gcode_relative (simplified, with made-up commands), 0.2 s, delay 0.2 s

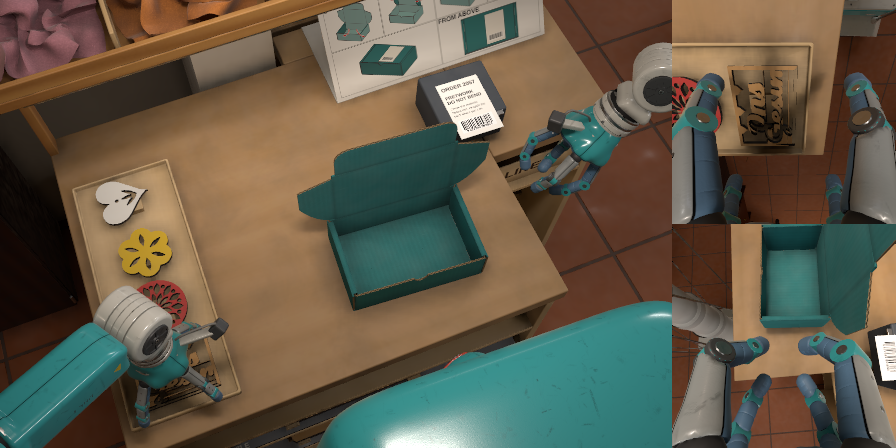R 389 -218 192, 1 57 -82, 67 -62 -42, 40, tips 0 -27 124, 26 0 123, 0 27 123, -26 0 123. L 318 370 96, 0 1 -100, -69 -72 -1, 126, tips 0 73 123, 73 0 123, 0 -73 123, -73 0 123. Base. Camera -56 225 1168, 43 -13 -89, -33 -94 -2

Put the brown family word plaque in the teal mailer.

T1 G91 G1 X0.3 Y0.0 Z-0.1 A0.0 B0.0 C0.0 S40.7
T2 G91 G1 X13.5 Y1.6 Z-20.0 A0.0 B0.0 C-0.5 S126.1
